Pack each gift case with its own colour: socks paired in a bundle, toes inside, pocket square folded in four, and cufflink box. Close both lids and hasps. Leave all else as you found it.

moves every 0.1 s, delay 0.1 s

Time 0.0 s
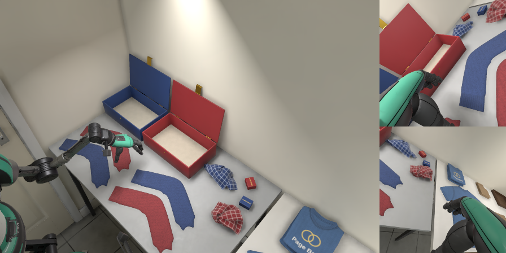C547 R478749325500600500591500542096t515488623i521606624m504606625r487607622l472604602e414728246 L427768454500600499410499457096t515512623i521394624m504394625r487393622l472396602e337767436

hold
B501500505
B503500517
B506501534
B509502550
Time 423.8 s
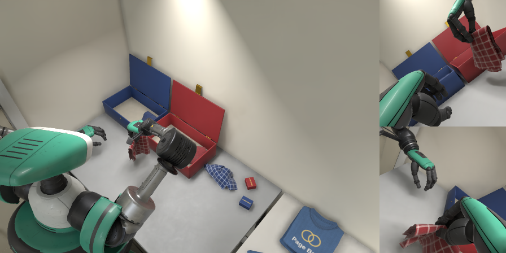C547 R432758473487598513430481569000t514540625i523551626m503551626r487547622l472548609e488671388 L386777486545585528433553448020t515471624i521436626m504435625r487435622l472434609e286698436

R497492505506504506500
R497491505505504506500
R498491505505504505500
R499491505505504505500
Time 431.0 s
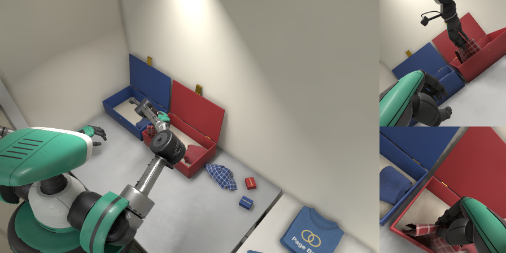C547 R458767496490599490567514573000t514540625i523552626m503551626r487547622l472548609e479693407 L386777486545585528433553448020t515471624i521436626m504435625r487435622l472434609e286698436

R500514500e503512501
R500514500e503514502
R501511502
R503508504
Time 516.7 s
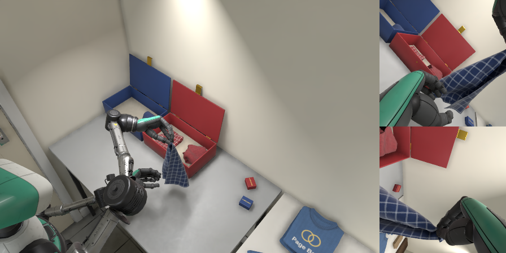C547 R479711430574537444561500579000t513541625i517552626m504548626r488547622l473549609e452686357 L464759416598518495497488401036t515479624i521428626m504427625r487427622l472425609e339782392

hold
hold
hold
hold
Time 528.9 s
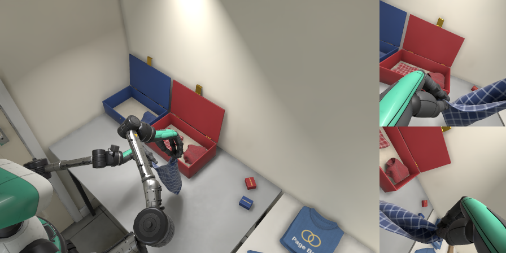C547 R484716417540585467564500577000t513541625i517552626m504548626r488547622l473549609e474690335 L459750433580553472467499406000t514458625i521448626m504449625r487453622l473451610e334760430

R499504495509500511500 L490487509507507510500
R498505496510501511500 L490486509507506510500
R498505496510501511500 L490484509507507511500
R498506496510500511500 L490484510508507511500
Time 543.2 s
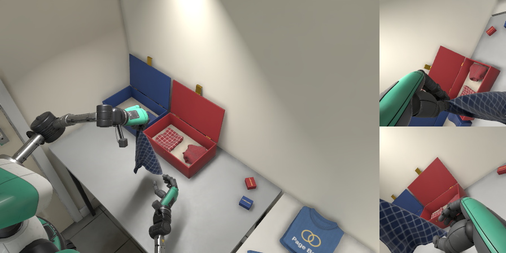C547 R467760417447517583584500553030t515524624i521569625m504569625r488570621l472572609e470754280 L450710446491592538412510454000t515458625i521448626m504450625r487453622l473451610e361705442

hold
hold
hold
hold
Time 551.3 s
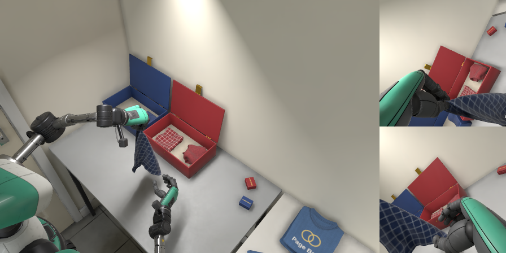C547 R467759418447517583585500553028t515525624i521569625m504569625r488569621l472571609e470754280 L450710446491592538412511453000t515458625i521448626m504450625r487453622l473451610e361705442

R497497499499503499500t500503500e498503500 L499499501499495499500
R496497499499504500500t500498500e498504500 L500499502499495499500
R496497500498504500500e497504501 L500499502500494499500
R495497500498504500500t500498500 L500500502499494499500
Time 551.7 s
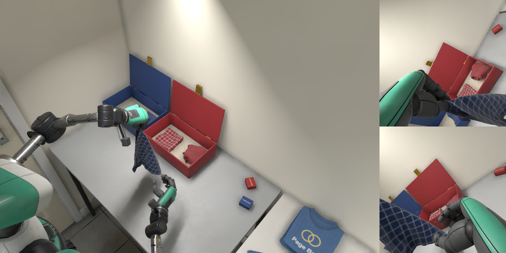C547 R466759417451519585587500549024t515527624i521567625m504567625r488568621l472570609e469755280 L450710447490593536416511447000t515458625i521448626m504450625r487453622l473451610e362705442

R495496500498504499500 L500500502499493499500
R495497499498504499500 L499501503499492499500
R495496499499505499500 L499499503499492499500
R494497499498505499500 L500499503499492498500
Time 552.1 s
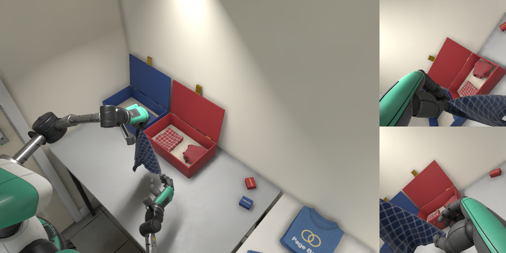C547 R464757417456522587590501545026t515526624i521567625m504567625r488568621l472570609e467757281 L450710448487593534422512438000t515458625i521448626m504450625r487453622l473451610e364704441

R493496500498505499500 L500499503499491498500
R494495500498505499500 L499500503499491498500
R494496499498506500500 L499500504499491498500
R494496499498506500500 L500500504499490499500
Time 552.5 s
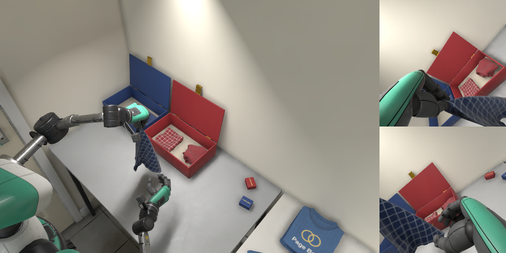C547 R462756417463525590593501538026t515526624i521567625m504567625r488568621l472570609e465760282 L449710449486594530430512430000t515458625i521448626m504450625r487453622l473451610e365704440

R494495500498505499500 L500499503499490499500
R494495500498505499500 L500499503499490498500e504493497
R494495500498506499500 L499499503499491498500
R493496499498506499500 L499499504499491498500e501491498
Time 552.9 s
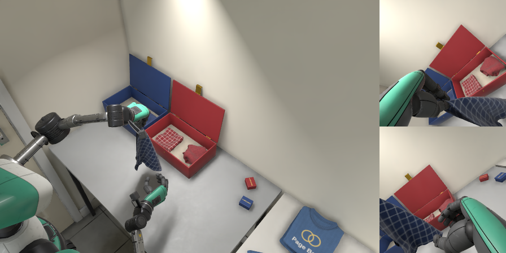C547 R460754417471528591595501530026t515526624i521567625m504567625r488568621l472570609e462764285 L449710450484595527441513420000t515458625i521448626m504450625r487453622l473451610e368703439

R493496499497506499500 L499500503498491498500e501491498
R494496500497505499500 L500499503499491498500
R494496500498505499500 L500500503499491499500e502493497
R494496500498505499500 L500499503499491499500
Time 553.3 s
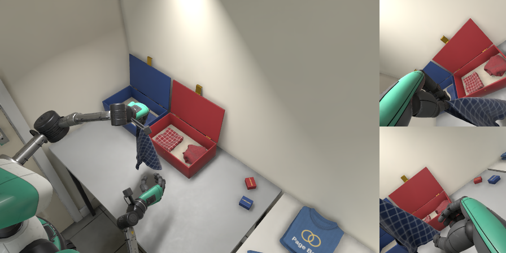C547 R458753417479532592597501522026t515526624i521567625m504567625r488568621l472570609e460767288 L449710451483596523452512413000t515458625i521448626m504450625r487453622l473451610e368700438

R494496499498505500500 L499499503499492499500e502491497
R495496500498505500500 L499500503499492498500
R495496500499504499500 L499500503499492498500e502491497
R495497500499504499500 L500500502499493499500
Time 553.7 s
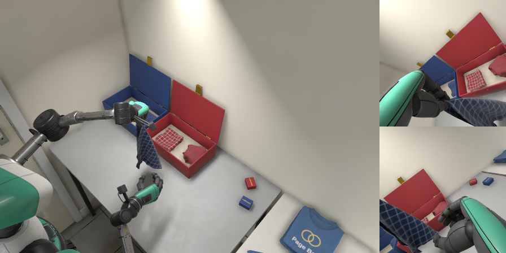C547 R456752417485534593599501515026t515526624i521567625m504567625r488568621l472570609e458769292 L449710453483597520463512408000t515458625i521448626m504450625r487453622l473451610e369697437

R496497499499504499500 L500499502499494499500e501491497
R496498499498504500500e499503509 L500500502499495499500
R497497500498503500500 L499499502499495499500e500493498
R497497501499502500500 L500499502499496499500
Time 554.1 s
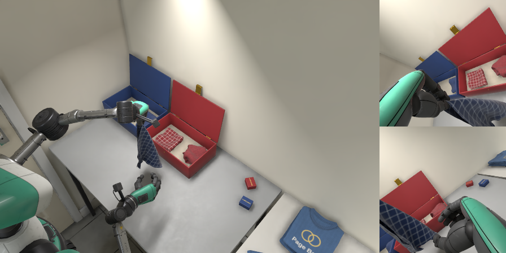C547 R455751417491536593599500510026t515526624i521567625m504567625r488568621l472570609e456771296 L449710453482597517470511405000t515458625i521448626m504450625r487453622l473451610e370694436

R497499500499502500500 L499499501500496499500e500492498
hold
hold
L500500500
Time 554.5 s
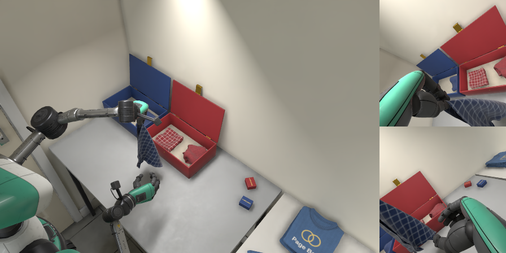C547 R454750417493537593600500508026t515526624i521567625m504567625r488568621l472570609e455772298 L449710454483597516475511404000t515458625i521448626m504450625r487453622l473451610e370691435

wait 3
R498500501
R495500503
R492500505
R491499506
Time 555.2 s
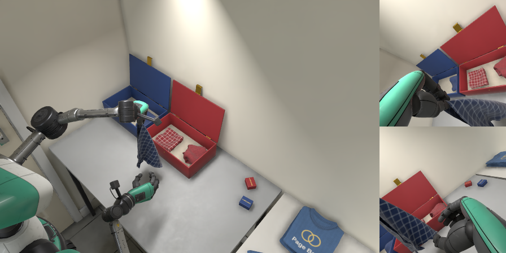C547 R453751418492537593600500508026t515526624i521567625m504567625r488568621l472570609e455772299 L449710454483597516475511404000t515458625i521448626m504450625r487453622l473451610e370691435

R490499507
R489499507
R488500508
R489500509500500499500
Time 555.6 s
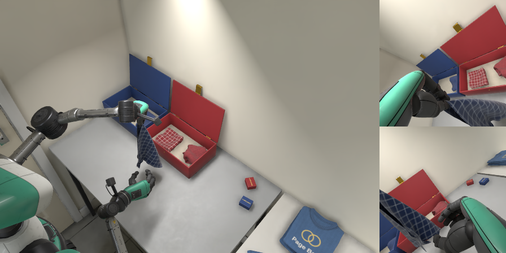C547 R449750420492537593600500508026t515526624i521567625m504567625r488568621l472570609e453773303 L449710454483597516475511404000t515458625i521448626m504450625r487453622l473451610e370691435

R489501509
R489501509e496500511
R490501509
R491500509
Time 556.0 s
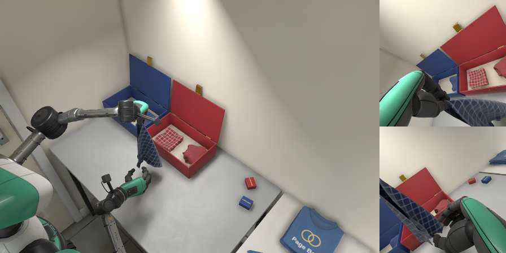C547 R444751424493537593600499508026t515526624i521567625m504567625r488568621l472570609e450774308 L449710454483597516475511404000t515458625i521448626m504450625r487453622l473451610e370691435

R493502510
R494503512
R496504513
R498504512
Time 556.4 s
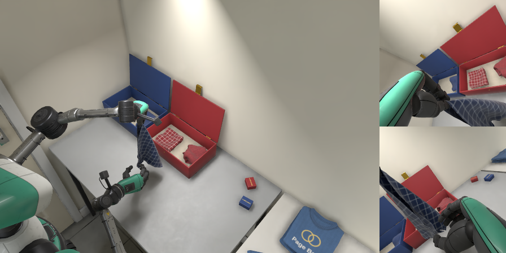C547 R442752429493537593600500508026t515526624i521567625m504567625r488568621l472570609e448775312 L449710454483597516475511404000t515458625i521448626m504450625r487453622l473451610e370691435

R500504511
R501503510
R501503509
R500503507
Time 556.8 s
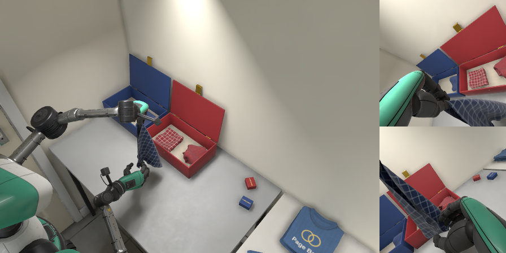C547 R442754433493537593600499508026t515526624i521567625m504567625r488568621l472570609e447775316 L449710454483597516475511404000t515458625i521448626m504450625r487453622l473451610e370691435

R500502504
hold
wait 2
Rt500504500i500495500m500495500r500496500l500495500
R501500501
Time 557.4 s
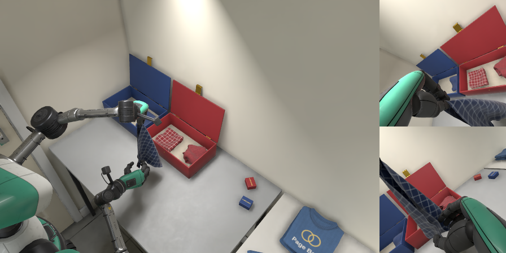C547 R442754435493537593600499508026t515526624i521567625m504567625r488568621l472570609e446775317 L449710454483597516475511404000t515458625i521448626m504450625r487453622l473451610e370691435

Rt500504500i500495500m500495500r500496500l500495500
R501500501t500504500i500495500m500495500r500496500l500495500e504498502
Ri500495500m500495500r500496500l500495500
Rt500504500i500495500m500494500r500496500l500495500
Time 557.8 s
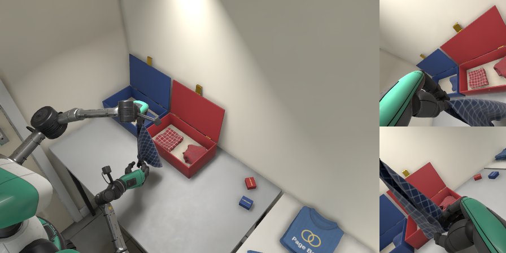C547 R442754435493537593600500508015t515531624i521561625m504561626r488563621l472563609e447774317 L449710454483597516475511404000t515458625i521448626m504450625r487453622l473451610e370691435

Rt500504500i500495500m500494500r500496500l500495500
Rt500504500i500495500m500494500r500496500l500495500
Rt500504500i500494500m500494500r500496500l501495500
R500500500t500504500i500494499m500494499r500496500l501495500
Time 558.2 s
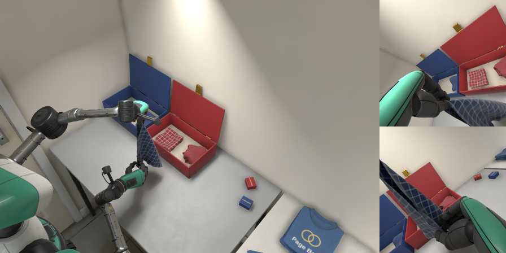C547 R442754435493537593600500508003t515536624i521554626m504554626r488558621l472557609e447774317 L449710454483597516475511404000t515458625i521448626m504450625r487453622l473451610e370691435

Rt500504500i500494498m500495499r500495500l500495500
Rt500505500r500495500l500495500
Rt500506500i500496499r500495500
Rt500507499r500495500
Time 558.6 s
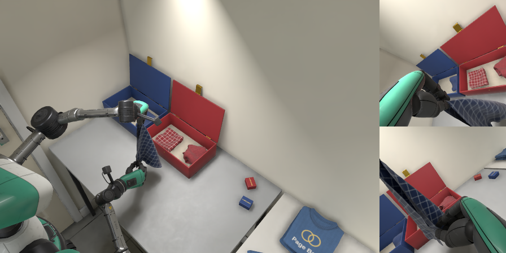C547 R442754435493537593600500508000t515538625i521551625m504548625r488552622l472550609e447774317 L449710454483597516475511404000t515458625i521448626m504450625r487453622l473451610e370691435

Rt500508498i499497499m501498500
Rt501516494i499492497m501495498
Rt502523491i499488495m501493497
Rt502524490i499488495
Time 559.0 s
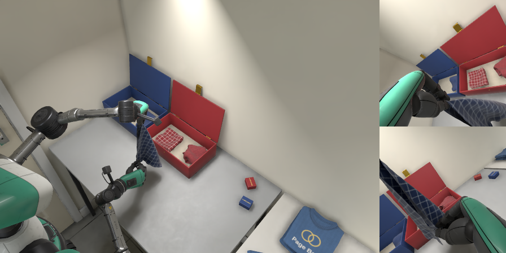C547 R442754435493537593600500508000t515539626i521550625m504548626r488547622l472549609e447774317 L449710454483597516475511404000t515458625i521448626m504450625r487453622l473451610e370691435

Rt502525490
hold
hold
hold
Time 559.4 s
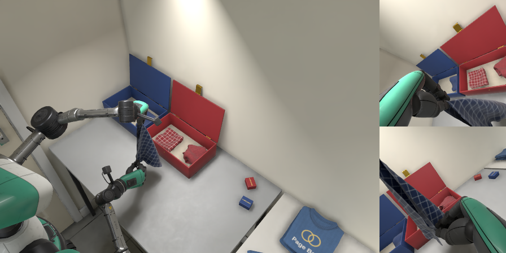C547 R442754435493537593600499508000t515540625i522548625m504547626r488547622l472549609e447774317 L449710454483597516475511404000t515458625i521448626m504450625r487453622l473451610e370691435

hold
R501497498499499500500 L499499499
R503495495498498499500 L497499498499501499500e493497503
R505493493497498498500 L496499497499502498500e490494505
R505493492497497497500 L495500496499503498500e489496506
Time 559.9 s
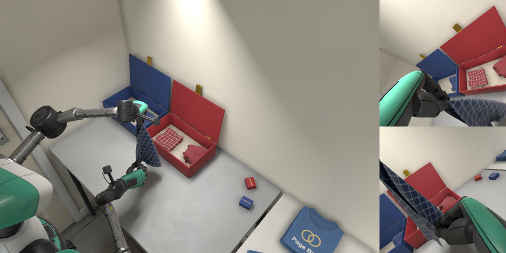C547 R443754434492539592600499510000t515540625i522548625m504547626r488547622l472549609e448774317 L448710453484598515474511404000t515458625i521448626m504450625r487453622l473451610e369691435

R505491492496497497500 L495499495499503498500e489496505
R506492491495497497500e511494495 L495501495499503498500e488496505
R506489490495496496500e512495497 L494500494499503497500e487495505
R506491489494495496500e514496496 L494502494498504497500e486498506
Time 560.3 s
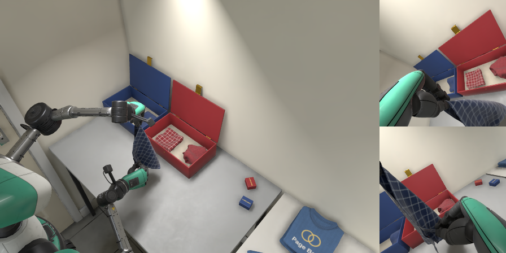C547 R445750431490545589599495514000t515540625i522548625m504547626r488547622l472549609e452771315 L446710452488598515470511405000t515458625i521448626m504450625r487453622l473451610e365689437

R507489489495495496500e514492494 L493500494498504497500e485497506
R507492487494495496500 L493501494498504496500e486496505
R507494485494495496500 L492502493499504496500e484499506
R506494484493495495500 L492502493499505496500e484500506
